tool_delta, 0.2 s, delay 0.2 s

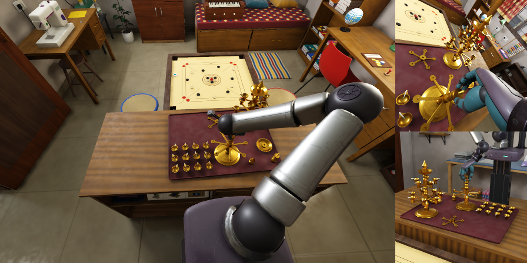R 175 723 493, -1 100 0, 68 1 74, 20, tips 13 28 124, 23 63 125, 6 63 125, -9 41 58, -21 41 52. Base. Head -6 54. Camera 1713, 0 81 58, 100 0 0

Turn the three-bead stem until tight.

R500501500498500616485t504523492i498491497m500491496r499502498l500500499 B500500500 E500500
